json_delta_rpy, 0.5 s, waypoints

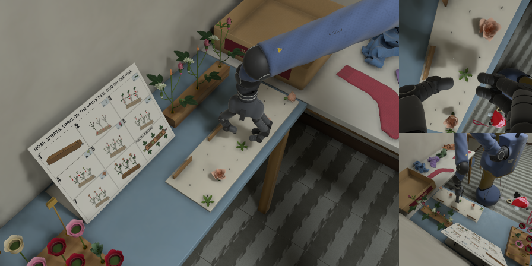R 290 -829 72, -1 3 -100, -77 64 3, 44, tips 0 -34 159, 15 32 160, -15 32 160. Base. Camera 730 -60 1183, -22 -58 -78, -94 35 0

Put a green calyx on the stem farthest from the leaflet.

{"arm": {"position": {"x": 2.8, "y": 7.4, "z": -62.0}, "rotation": {"roll": 0.0, "pitch": -0.3, "yaw": 3.0}, "thumb": {"thumb_x": 0.0, "thumb_y": -0.8, "thumb_z": -0.2}, "index": {"index_x": 0.0, "index_y": 0.0, "index_z": -0.2}, "middle": {"middle_x": 0.0, "middle_y": 0.1, "middle_z": -0.3}}}
